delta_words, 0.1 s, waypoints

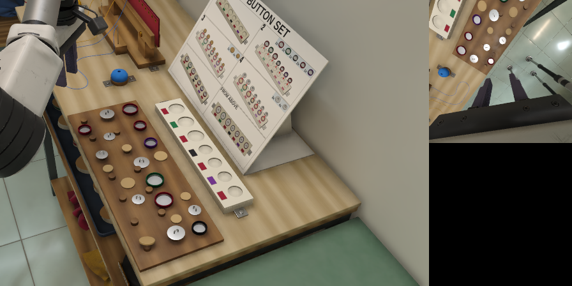R -235 582 818, 0 100 0, -22 0 -97, 38. Camera 774, 7 67 74, 100 -10 0

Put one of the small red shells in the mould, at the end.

R right 11 down 70 away 22 cw 6
